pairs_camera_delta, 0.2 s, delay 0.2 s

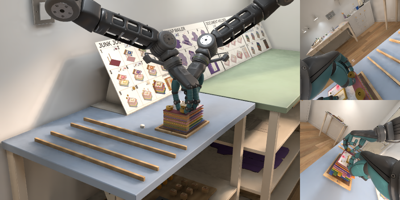R 154 -3 1335, -9 98 19, -58 10 -81, 0, tips 33 78 95, 29 110 121, 5 40 64, -10 38 59. L 110 26 1203, -1 95 31, -75 -21 63, 21, tips 15 -29 125, 24 -64 125, 6 -66 125, -10 -43 55. Base. Camera 496, 0 -95 -32

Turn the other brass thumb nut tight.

R: position x=+2 y=+3 z=+2 rotation rx=+1.0 ry=+0.1 rz=-0.5 thumb thumb_x=+0 thumb_y=+0 thumb_z=+0 index index_x=-1 index_y=-7 index_z=+3 ring ring_x=+0 ring_y=-1 ring_z=+0 | L: position x=+0 y=+1 z=-1 rotation rx=+0.6 ry=-43.8 rz=-14.3 grip=+5 thumb thumb_x=+0 thumb_y=+3 thumb_z=+0 index index_x=+0 index_y=-3 index_z=+0 middle middle_x=+0 middle_y=-3 middle_z=+0 ring ring_x=+0 ring_y=+1 ring_z=+2 | base forward=+0 left=+0 turn_left=+0.0
